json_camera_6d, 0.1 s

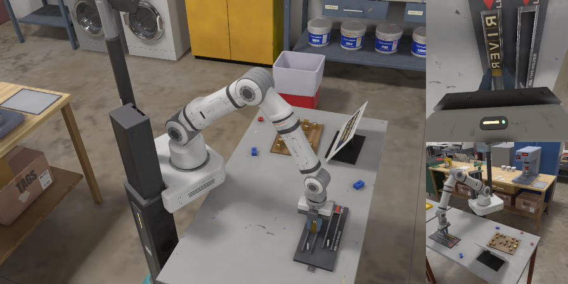R 361 302 1537, 9 79 61, 91 18 -37, 21. Base. Camera 1244, -9 -79 -61
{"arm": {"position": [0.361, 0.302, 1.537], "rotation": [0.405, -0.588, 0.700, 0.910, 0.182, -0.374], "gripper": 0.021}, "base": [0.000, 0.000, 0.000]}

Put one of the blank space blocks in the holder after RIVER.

{"arm": {"position": [0.361, 0.303, 1.537], "rotation": [0.405, -0.588, 0.700, 0.910, 0.182, -0.374], "gripper": 0.036}, "base": [0.000, 0.000, 0.000]}
